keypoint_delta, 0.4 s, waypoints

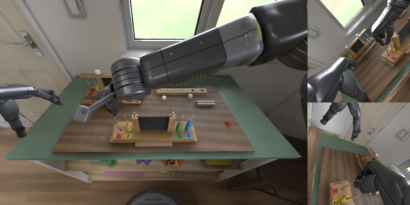R -149 314 252, -8 99 7, -77 -10 63, 0, tips 16 38 125, 16 54 126, 6 45 64, -10 42 57, -22 42 52. L -331 264 196, 0 100 0, -26 0 -97, 96, tips 15 12 123, 21 -106 124, 4 -106 125, -13 -107 122, -28 -104 102. Base. Head 0 37. Camera 487, 0 72 69, 100 0 0

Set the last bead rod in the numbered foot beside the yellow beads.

R500510500t502510497i502491497m500500500r500500500l500500500 L500500500 B500500500
